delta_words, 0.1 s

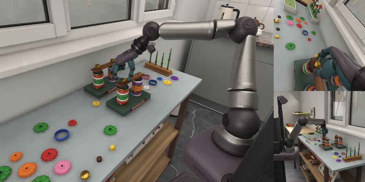R -32 375 701, 0 100 1, -97 0 -23, 36, tips 15 21 124, 24 72 126, 6 72 125, -10 41 63, -22 40 57. Base. Camera 536, 4 53 85, 100 -8 0

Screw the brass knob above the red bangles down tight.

R down 1 away 1 ccw 26 close 1t500501500i500500500m500500500r500500502l500500501 B500500500
